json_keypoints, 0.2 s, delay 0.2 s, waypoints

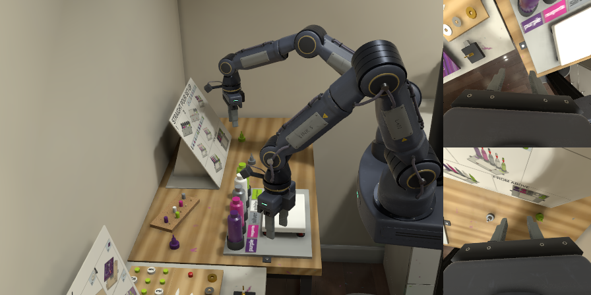R 642 -320 133, -1 1 -100, 47 -88 -1, 42. L 382 310 143, 0 0 -100, -39 -92 0, 52. Base. Camera 226 1345 951, 24 -85 -48, -97 -24 -6
{"right": {"points": [642.6, -321.2, 253.1, 627.0, -293.0, 133.4, 656.0, -347.8, 132.8]}, "left": {"points": [381.9, 309.5, 262.8, 368.0, 276.5, 142.7, 396.2, 343.2, 142.9]}, "base": [0.0, 0.0, 0.000]}

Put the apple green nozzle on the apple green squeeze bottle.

{"right": {"points": [635.9, -400.4, 206.4, 614.9, -376.2, 86.6, 655.0, -423.4, 86.1]}, "left": {"points": [382.6, 310.3, 262.4, 367.9, 276.3, 142.7, 396.2, 343.0, 142.2]}, "base": [0.8, -0.2, 0.000]}
